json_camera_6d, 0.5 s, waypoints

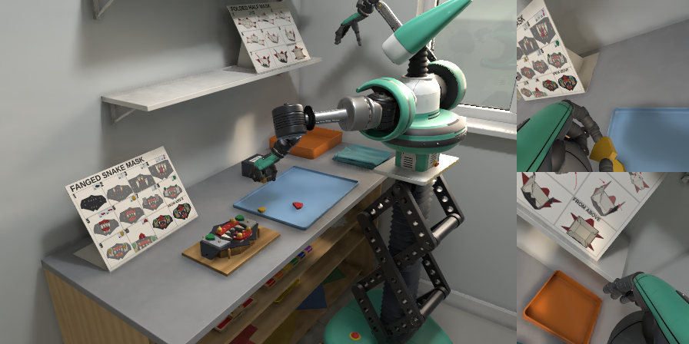R 410 -591 1979, 2 92 40, -78 -23 58, 96, tips 15 -12 123, 21 106 124, 4 106 125, -13 107 122, -28 104 102. L 20 42 1698, 3 91 41, 100 -5 4, 11, tips 17 -29 107, 18 -64 108, 6 -45 63, -10 -42 56, -22 -42 51. Base. Camera 827, -2 -92 -40
{"right": {"position": [0.410, -0.591, 1.979], "rotation": [-0.623, 0.326, -0.711, -0.782, -0.232, 0.579], "gripper": 0.096, "thumb": [0.015, -0.012, 0.123], "index": [0.021, 0.106, 0.124], "middle": [0.004, 0.106, 0.125], "ring": [-0.013, 0.107, 0.122], "little": [-0.028, 0.104, 0.102]}, "left": {"position": [0.020, 0.042, 1.698], "rotation": [-0.052, -0.412, 0.910, 0.998, -0.047, 0.036], "gripper": 0.011, "thumb": [0.017, -0.029, 0.107], "index": [0.018, -0.064, 0.108], "middle": [0.006, -0.045, 0.063], "ring": [-0.010, -0.042, 0.056], "little": [-0.022, -0.042, 0.051]}, "base": [0.000, 0.000, 0.000]}

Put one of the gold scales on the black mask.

{"right": {"position": [0.410, -0.590, 1.979], "rotation": [-0.623, 0.326, -0.711, -0.782, -0.231, 0.579], "gripper": 0.096, "thumb": [0.015, -0.012, 0.123], "index": [0.021, 0.106, 0.124], "middle": [0.004, 0.106, 0.125], "ring": [-0.013, 0.107, 0.122], "little": [-0.028, 0.104, 0.102]}, "left": {"position": [-0.030, 0.092, 1.589], "rotation": [-0.356, -0.369, 0.858, 0.934, -0.178, 0.311], "gripper": 0.000, "thumb": [0.018, -0.039, 0.103], "index": [0.020, -0.052, 0.103], "middle": [0.006, -0.045, 0.063], "ring": [-0.011, -0.042, 0.056], "little": [-0.021, -0.042, 0.051]}, "base": [0.000, 0.000, 0.000]}
